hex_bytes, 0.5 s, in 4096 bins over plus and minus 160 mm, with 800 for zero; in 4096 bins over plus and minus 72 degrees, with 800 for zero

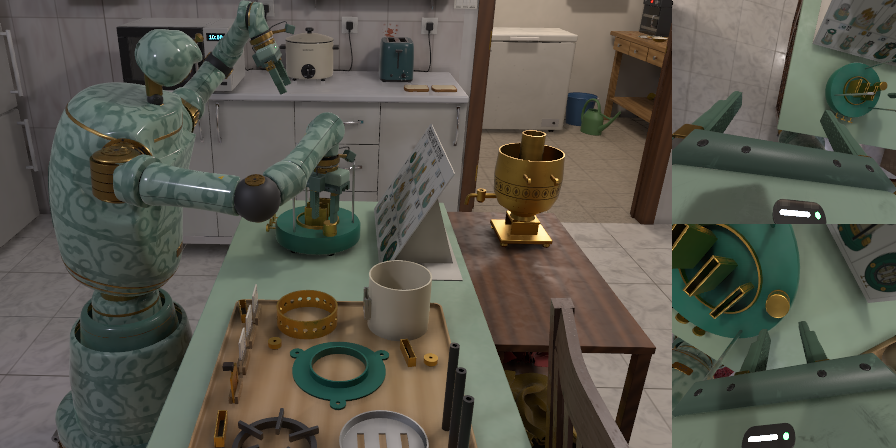R -23 589 1371, 0 100 1, 86 1 -51, 41. L -147 359 1788, 42 91 -1, -3 0 -100, 110. Base. Camera 705, 0 41 91, 100 -1 0

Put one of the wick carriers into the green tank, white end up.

5728287F77FA7F73C6A17800800800800800800000800800800
